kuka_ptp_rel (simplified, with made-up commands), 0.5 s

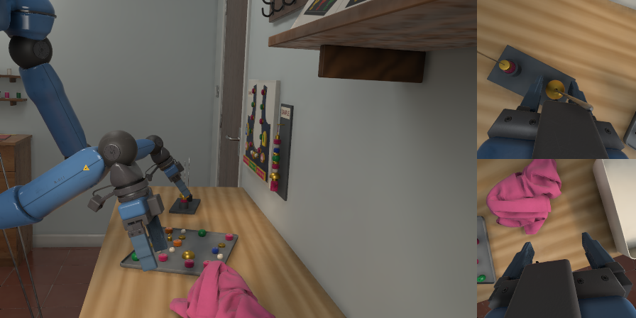R joints 2 10 114 1 -104 -2, 540 -230 164, 34 0 -94, 0 -100 0, 94. L joints 55 21 79 22 -73 -40, 476 646 81, 55 16 -82, 29 -96 1, 50. Torso joints 712. Camera 720 -1113 515, -2 99 -16, 100 3 5

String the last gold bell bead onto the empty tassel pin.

R: PTP_REL {A1 0.04, A2 0.09, A3 -0.20, A4 0.02, A5 0.07, A6 -0.02}
L: PTP_REL {A1 1.48, A2 -10.73, A3 16.67, A4 0.37, A5 -5.81, A6 0.41}
